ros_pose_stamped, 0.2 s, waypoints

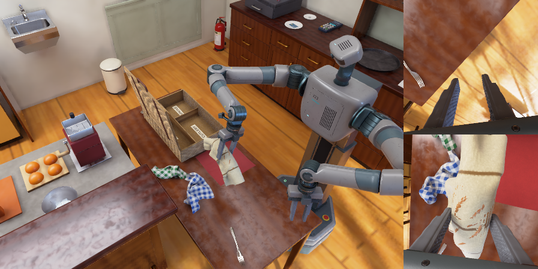R 604 -171 246, 22 -1 -97, -97 0 -22, 68. L 568 288 243, 13 16 -98, -76 65 0, 41. Base. Camera 1257 578 1403, -39 -58 -71, -82 57 -1
right_pose: {position: {x: 0.6044, y: -0.1713, z: 0.2461}, orientation: {x: -0.702, y: 0.703, z: -0.083, w: 0.076}}
right_gripper: {position: 0.0681}
left_pose: {position: {x: 0.5680, y: 0.2877, z: 0.2433}, orientation: {x: -0.416, y: 0.903, z: 0.044, w: 0.094}}
left_gripper: {position: 0.0411}
base: {forward: 0.0000, left: 0.0000, turn_left: 0.000}

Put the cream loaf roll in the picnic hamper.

right_pose: {position: {x: 0.6044, y: -0.1703, z: 0.2467}, orientation: {x: -0.702, y: 0.703, z: -0.083, w: 0.076}}
right_gripper: {position: 0.0666}
left_pose: {position: {x: 0.5682, y: 0.2886, z: 0.2434}, orientation: {x: -0.417, y: 0.903, z: 0.043, w: 0.094}}
base: {forward: 0.0000, left: -0.0561, turn_left: 0.000}
